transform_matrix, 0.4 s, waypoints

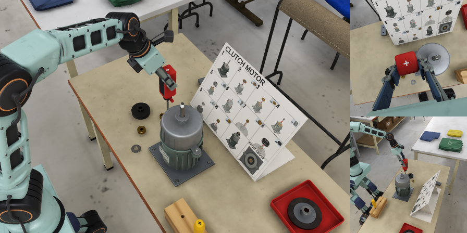R 532 142 337, 43 1 -90, 1 -100 0, 41. Base. Camera 140 -520 1130, 33 52 -79, 84 -54 0
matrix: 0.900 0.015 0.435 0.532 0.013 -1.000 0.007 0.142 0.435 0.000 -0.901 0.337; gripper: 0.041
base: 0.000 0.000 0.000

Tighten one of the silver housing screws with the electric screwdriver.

matrix: 0.906 -0.003 0.424 0.532 -0.004 -1.000 0.001 0.141 0.424 -0.003 -0.906 0.331; gripper: 0.028
